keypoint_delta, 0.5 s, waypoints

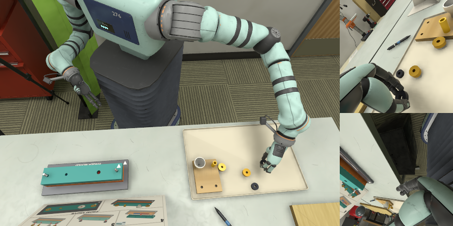R -289 659 432, 56 -25 -79, 42 91 1, 81, tips 13 -10 103, 18 89 104, 3 90 105. L 371 739 218, 0 100 0, 30 0 95, 18, tips 13 -22 105, 18 -51 106, 4 -53 106. Base. Camera 792, 3 87 50, 100 -3 0

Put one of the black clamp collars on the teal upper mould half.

R500500500 L458470498500500483503500515t500490498i500505499m500505498 B500500500
